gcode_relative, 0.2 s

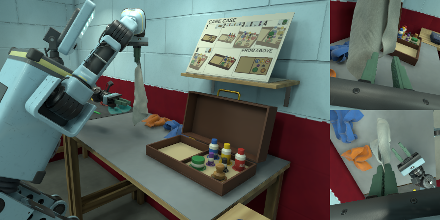R 534 -48 412, 0 1 -100, -100 9 0, 2. L 490 -11 178, 38 -92 -13, -93 -38 -1, 26. Base. Camera -225 -1090 477, 66 71 -25, 74 -68 3

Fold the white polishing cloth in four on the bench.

T1 G91 G1 X0.0 Y0.0 Z0.0 A0.0 B0.0 C0.0 S0.0
T2 G91 G1 X1.9 Y-4.4 Z-0.1
